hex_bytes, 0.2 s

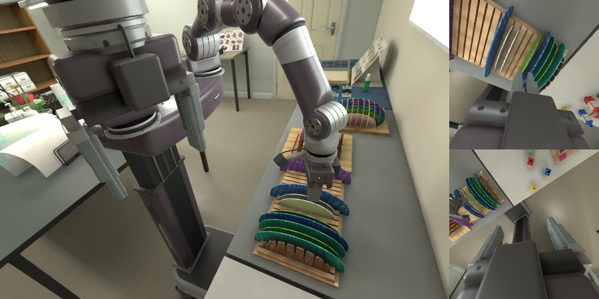R -95 137 189, 0 100 1, -75 0 -66, 94. L 178 442 377, 1 100 1, -15 1 -99, 10. Base. Camera 613, -8 58 81, 99 13 0

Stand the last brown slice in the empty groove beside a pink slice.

8008008008008008000006F2A397F57FB7F89BAE47800800800
